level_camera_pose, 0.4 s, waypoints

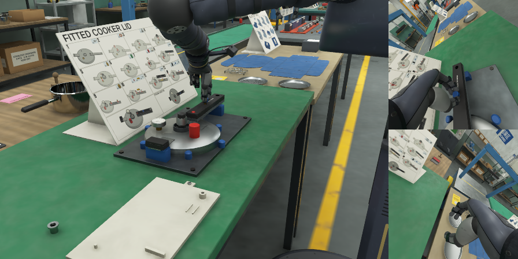R 375 145 1499, 0 100 0, -82 0 58, 40, tips 15 19 124, 24 75 125, 6 74 125, -10 40 66, -21 39 60. L 33 361 1109, 0 100 0, -13 0 -99, 10, tips 15 -34 124, 24 -59 126, 6 -58 124, -10 -43 56, -22 -42 51. Camera 457, 0 39 92, 100 1 0
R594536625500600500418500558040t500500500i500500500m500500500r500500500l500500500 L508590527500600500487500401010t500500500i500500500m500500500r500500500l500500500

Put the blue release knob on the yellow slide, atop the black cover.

R594536625500600500418500558041r500500499 L508591528500600500487500401000t502486496i498510497m500505497
